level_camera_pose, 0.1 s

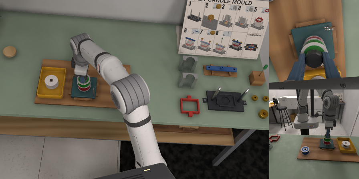R -97 1173 754, 0 100 0, -10 0 -100, 32. Camera 2084, 9 85 51, 99 -11 0
R476793438500600500490500400032

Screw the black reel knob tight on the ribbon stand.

R476793438500600500443500418000
